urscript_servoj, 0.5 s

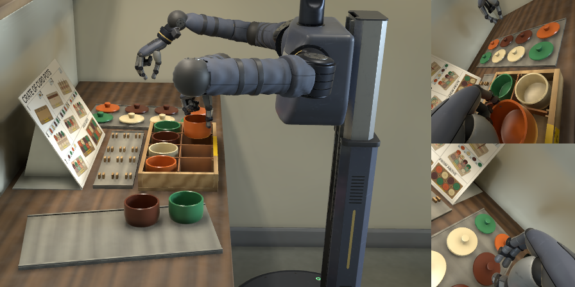R joints 54 73 -45 100 75 -65 12, 557 -407 153, 1 0 -100, 98 19 1, 15, tips 15 32 125, 24 61 125, 6 62 125, -10 40 66, -21 39 60. L joints 95 26 -100 133 52 -67 73, 371 -31 119, 1 0 -100, -71 70 -1, 53, tips 15 -1 125, 15 -93 126, 7 -45 62, -10 -43 56, -22 -42 51. Torso joints 656. Base. Camera 327 1789 762, -1 -93 -37, -100 0 2
servoj([0.9503, 1.2813, -0.7855, 1.7424, 1.3127, -1.1354, 0.2026]) # right
rq_move(216) # right
set_thumb([0.015, 0.032, 0.125]) # right
set_index([0.024, 0.061, 0.125]) # right
set_middle([0.006, 0.062, 0.125]) # right
set_ring([-0.010, 0.040, 0.066]) # right
set_little([-0.021, 0.039, 0.060]) # right
servoj([1.6634, 0.4509, -1.7444, 2.3217, 0.9120, -1.1670, 1.2689]) # left
rq_move(113) # left
set_thumb([0.015, -0.001, 0.125]) # left
set_index([0.015, -0.093, 0.126]) # left
set_middle([0.007, -0.045, 0.062]) # left
set_ring([-0.010, -0.043, 0.056]) # left
set_little([-0.022, -0.042, 0.051]) # left
set_torso([0.656])
set_base([0.000, 0.000, 0.0000])

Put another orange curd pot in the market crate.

rq_move(215) # right
set_thumb([0.015, 0.031, 0.125]) # right
set_little([-0.021, 0.040, 0.060]) # right
servoj([1.6093, 0.4515, -1.7802, 2.3201, 0.8302, -1.1617, 1.2824]) # left
rq_move(154) # left
set_thumb([0.016, -0.021, 0.125]) # left
set_index([0.016, -0.073, 0.127]) # left
set_middle([0.007, -0.045, 0.063]) # left
set_ring([-0.011, -0.043, 0.056]) # left
set_little([-0.021, -0.042, 0.050]) # left
set_base([0.000, 0.000, 0.0001])
